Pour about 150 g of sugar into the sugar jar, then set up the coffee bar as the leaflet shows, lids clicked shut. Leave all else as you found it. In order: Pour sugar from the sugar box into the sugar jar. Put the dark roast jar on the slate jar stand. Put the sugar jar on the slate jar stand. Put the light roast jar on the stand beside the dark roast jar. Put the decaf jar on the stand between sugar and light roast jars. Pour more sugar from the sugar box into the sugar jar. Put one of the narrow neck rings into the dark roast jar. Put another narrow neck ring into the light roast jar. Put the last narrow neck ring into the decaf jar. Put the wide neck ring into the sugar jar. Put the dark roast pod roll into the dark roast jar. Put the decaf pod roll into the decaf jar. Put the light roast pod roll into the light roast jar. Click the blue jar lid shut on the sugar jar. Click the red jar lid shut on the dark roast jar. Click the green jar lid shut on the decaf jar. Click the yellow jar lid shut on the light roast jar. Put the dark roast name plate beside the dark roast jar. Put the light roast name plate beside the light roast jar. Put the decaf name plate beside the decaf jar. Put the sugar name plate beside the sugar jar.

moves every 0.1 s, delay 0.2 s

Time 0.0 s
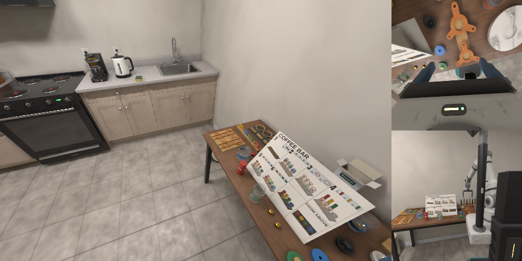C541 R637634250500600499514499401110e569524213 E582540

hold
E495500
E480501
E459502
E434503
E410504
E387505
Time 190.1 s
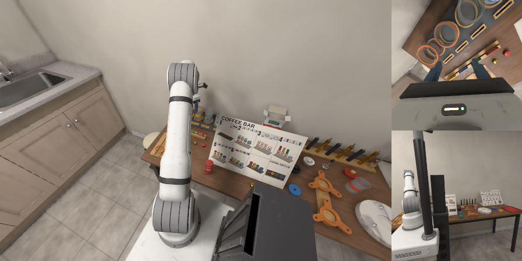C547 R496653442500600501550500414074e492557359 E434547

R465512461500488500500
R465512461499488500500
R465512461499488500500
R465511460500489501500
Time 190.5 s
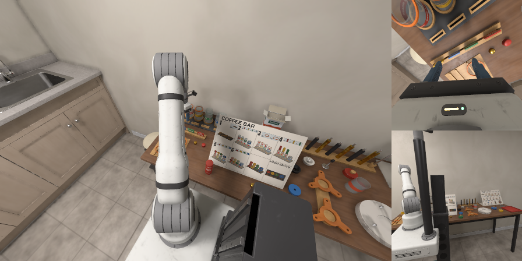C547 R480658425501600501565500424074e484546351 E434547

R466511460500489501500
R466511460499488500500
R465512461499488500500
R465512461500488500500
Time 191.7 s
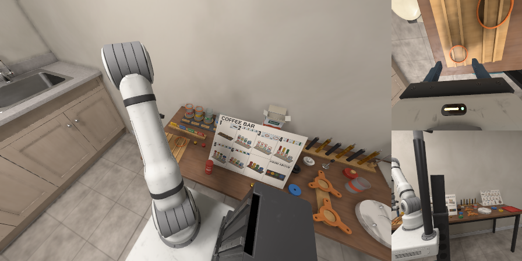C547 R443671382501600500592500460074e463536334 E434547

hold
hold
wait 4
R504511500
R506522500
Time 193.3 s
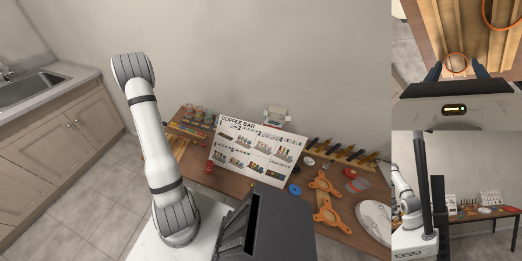C547 R445685382500600500592500460074e460544344 E434547

R500500500500500500460
R500500500500500500460
R500500500500500500460
R500500500500500500490
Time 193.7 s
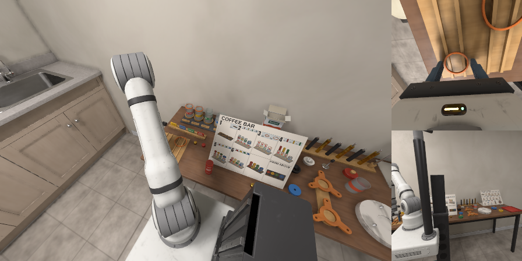C547 R445686382500600500592500460067e460545344 E434547

R500500500500500500490
R500500500500500500490
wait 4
R502488501
R506476504500501500500
R516469512500504501500
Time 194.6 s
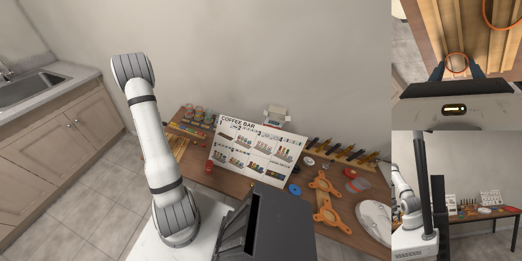C547 R445685382500600500592500460059e460545344 E434547

R526470522500508500500
R534476529500510500500
R538482531500510500500
R540485532500511500500
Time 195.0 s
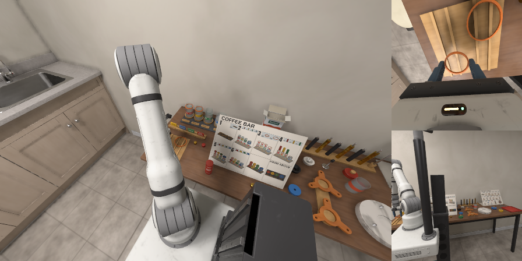C547 R453673389500600500588500453059e467538339 E434547

R540485533500511499500
R540484533500511499500
R540484532500511499500
R540485532500511500500
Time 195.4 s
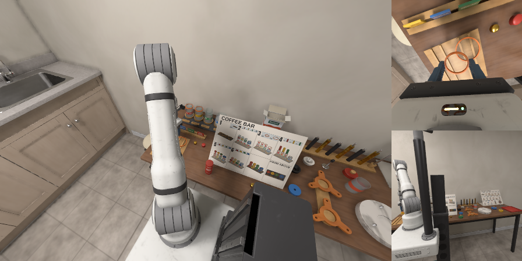C547 R470666403500600500579500439059e477538341 E434547

R539485533501511500500
R539485533501511500500
R540484533500511499500
R540485532500511499500
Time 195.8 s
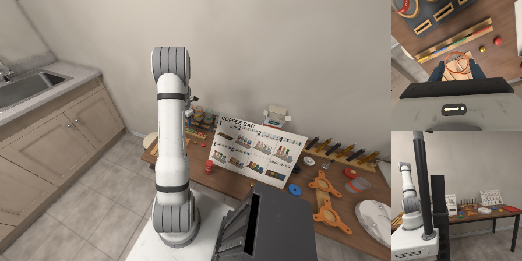C547 R487659417500600500568500427059e486541345 E434547

R540485532500510500500
R540485532500511500500
R540485533500511500500
R540486533501511500500
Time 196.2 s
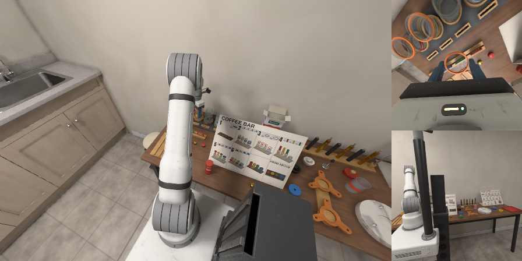C547 R505652431500600500555500417059e494547351 E434547

R539489532501510500500
R533501527501509499500
R525515520500507499500
R513521512500504500500
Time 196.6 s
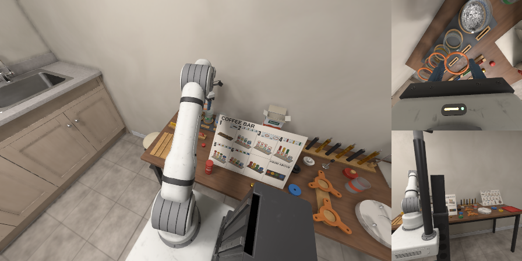C547 R520647443499600500543500410059e502557358 E434547

R505518505
R501510501
hold
hold
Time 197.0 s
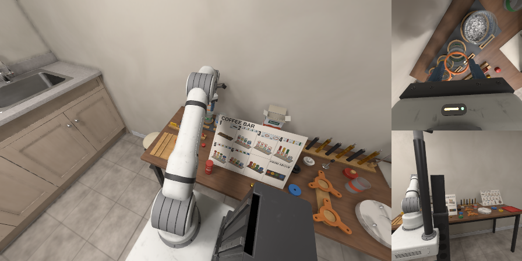C547 R527654449500600500537500407059e506566363 E434547

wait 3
R499501500500500499500
R499503500
R499503500
R500503500
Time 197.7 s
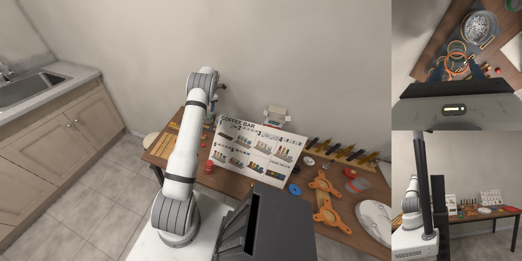C547 R527655449500600500537500407059e506567364 E434547

R500503500
R500503500
R500503500
R500503499
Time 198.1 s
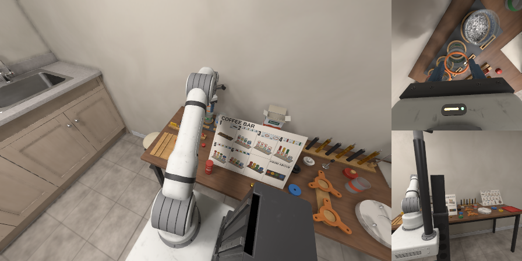C547 R527656449501600500537500407059e506567364 E434547

R500506499
R500509500
R500511500
R500510500
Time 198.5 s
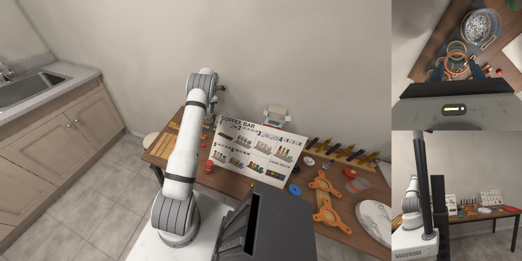C547 R527658449501600500537500407059e506568364 E434547

R500506500
hold
hold
hold
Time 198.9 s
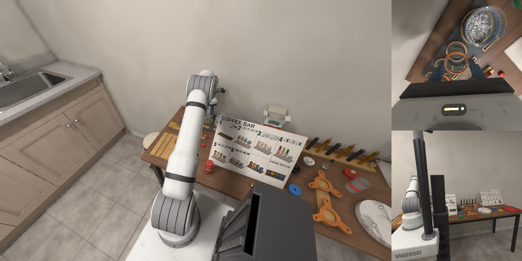C547 R527662449501600500537500407059e506569365 E434547

R500500500500500500511
hold
hold
hold
hold
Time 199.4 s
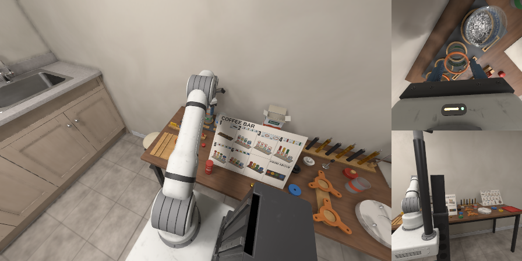C547 R527662449501600500537500407068e507569365 E434547

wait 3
R500487500
R498474498
R489468489501499500500
R478473478500497500525
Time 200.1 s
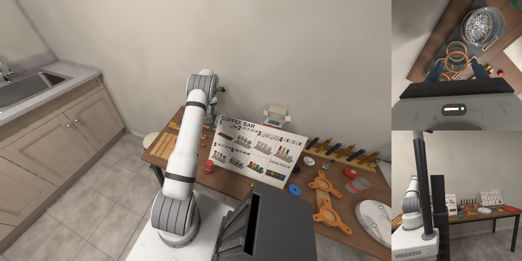C547 R527659449501600500537500407070e506569364 E434547

R469486469500495500500
R464500463500495500500
R462507460499495500500
R462508460499494500500
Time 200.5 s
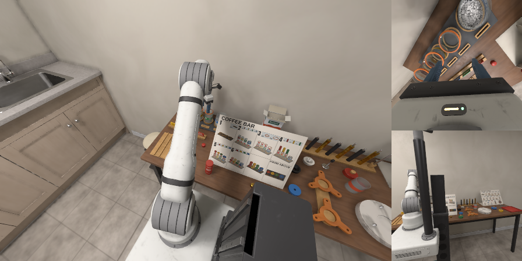C547 R516651438501600501541501409077e501555357 E434547

R462509461499494501500
R461508461500494501500
R461508461500494500500
R462508460499494500500
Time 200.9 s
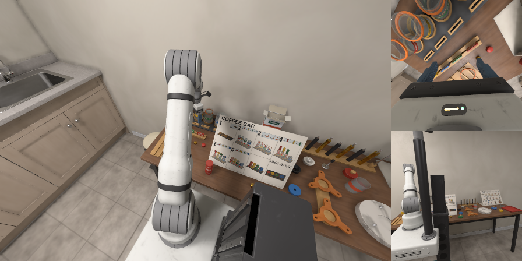C547 R500655421500600500549500413095e493543347 E434547

R462509461499495500500
R464512463500495501500
R471520470500496501500
R481527479499497500500
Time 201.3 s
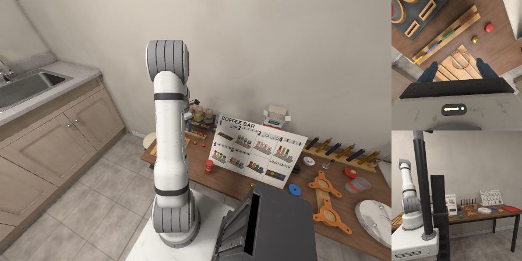C547 R483658405501600501556500417095e485536339 E434547

R491527490
R497521497
R500512499
hold
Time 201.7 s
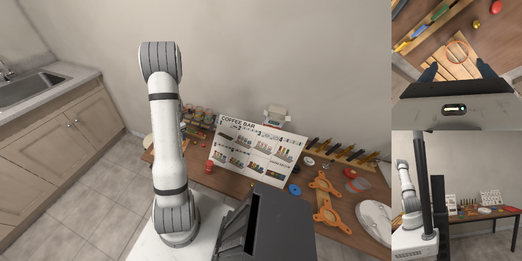C547 R476669397501600500559500419095e481537340 E434547

hold
hold
R501510500
R502521500
R502526501
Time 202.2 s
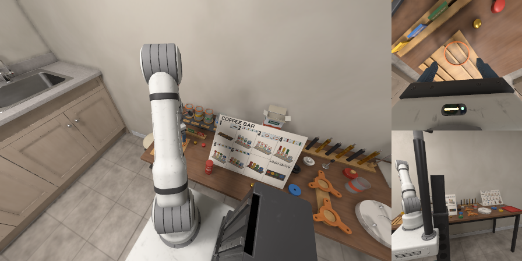C547 R476671397500600500559500419095e481539342 E434547

R501524501
R500520500
R500516500
R500509500
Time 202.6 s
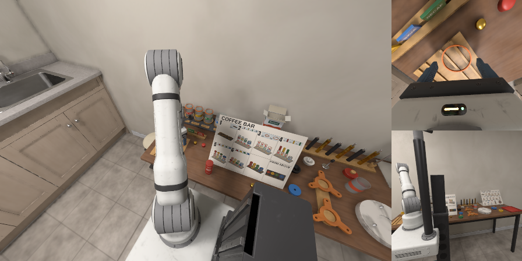C547 R477681397500600500559500419095e480544348 E434547

R500503500
hold
R500500499500500500460
R500500500500500500460
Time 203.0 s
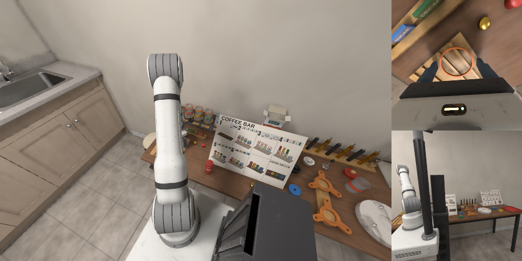C547 R477685397500600500559500419095e480547351 E434547

R500500500500500500460
R500500500500500500460
R500500500500500500460
R500500500500500500490
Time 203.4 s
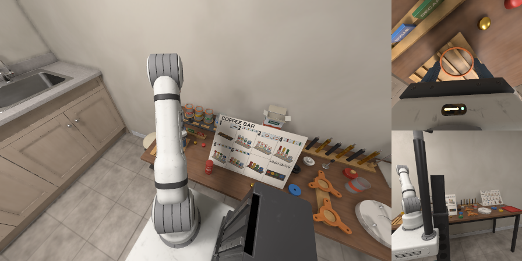C547 R477685397500600500559500419081e480547351 E434547

R500500500500500500490
R500500500500500500490
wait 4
R501488500
R503475501
R508464503500501500500
R515459507500502500500
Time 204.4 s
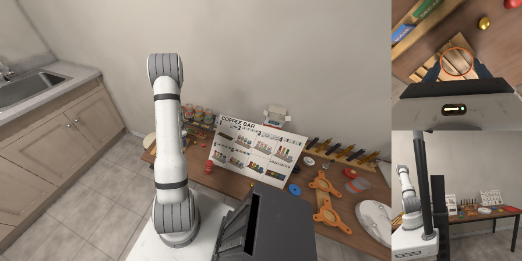C547 R477684397500600500559500419080e480546350 E434547

R525460511500503500500
R533466514500503500500
R540475517500504500500
R544482520500505500500
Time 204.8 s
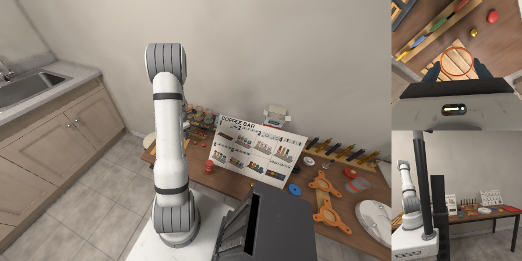C547 R483667400500600500557500418080e485538341 E434547

R547487520500505500500
R547489520500505500500
R547490520500506499500
R547490520500506499500
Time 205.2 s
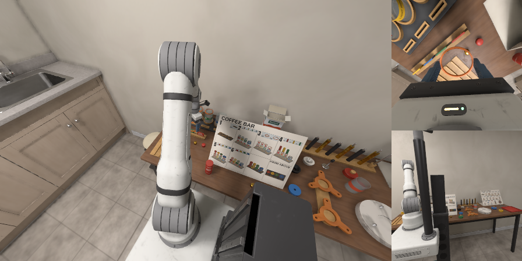C547 R502658408499600500551500414080e494537340 E434547

R547490520500505499500
R546490520500505500500
R546490521501505500500
R545492522501505500500
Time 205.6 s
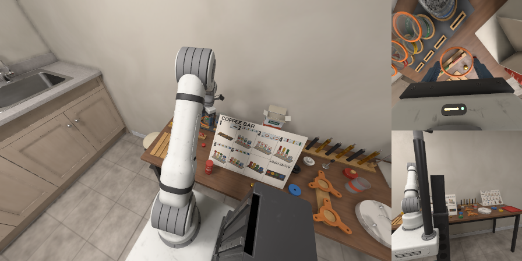C547 R522654416500600500544500410080e503542344 E434547

R540499528500504499500
R534508534500503499500
R524515534
R515518530
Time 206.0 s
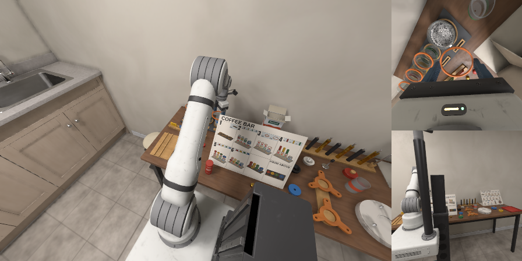C547 R541651427500600500538500407080e512550350 E434547

R507518519
R503516509
R500509503
hold
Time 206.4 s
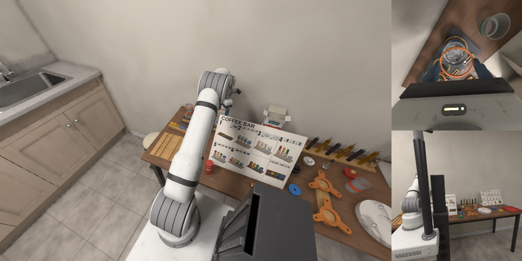C547 R549658438500600500536500407080e517564359 E434547

hold
hold
R500501500
R499503500
R499504500
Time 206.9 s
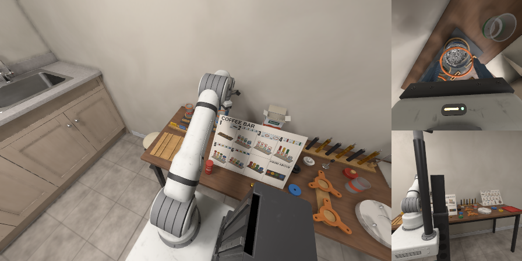C547 R549660439500600500536500407080e518566360 E434547

R500503500
R500503500
R500503500
R500503500
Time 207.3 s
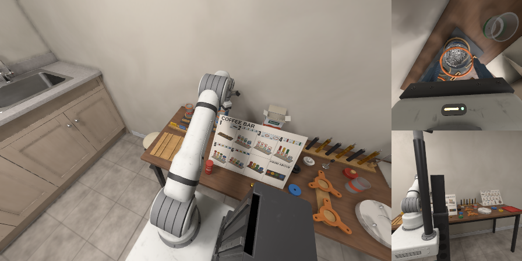C547 R549662439500600500536500407080e518566360 E434547

R500503500
R500506500
R500509499
R500511499
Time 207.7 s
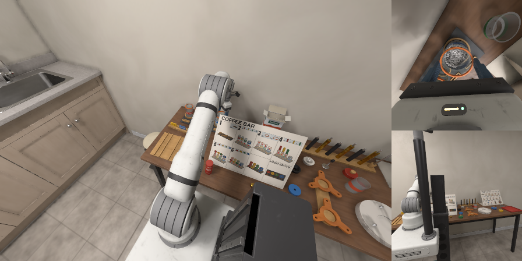C547 R549663439500600500536500407080e518567360 E434547

R500510500
R500507500
hold
hold
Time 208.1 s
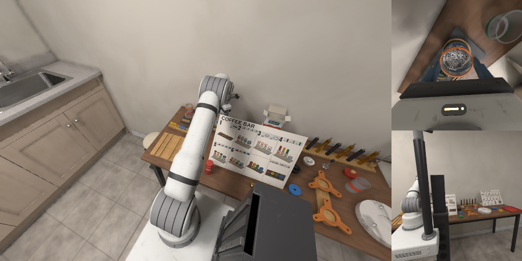C547 R549667439500600500536500407080e518569361 E434547

hold
R500499500500500500513
hold
R500500500
hold
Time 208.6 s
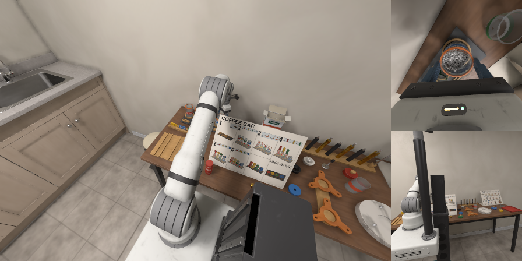C547 R549668439500600500536500407080e518569361 E434547

hold
hold
R500488500
R499474500
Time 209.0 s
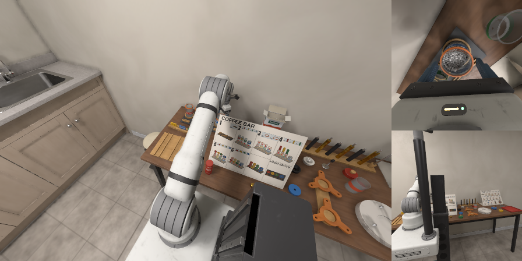C547 R549668439500600500536500407093e518569361 E434547

R497461498500501500500
R494455494500502500500
R486455486500505499500
R478460478500509498460
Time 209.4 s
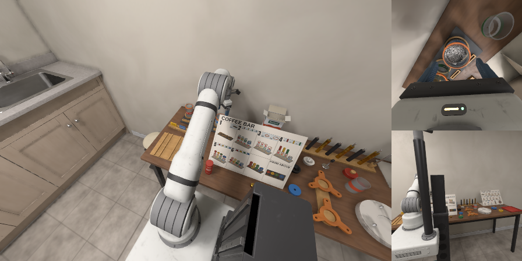C547 R548656439500600500536500407093e517565359 E434547

R471471471500511497500
R467483466499513497500
R464492463499514497500
R464497462499514497500
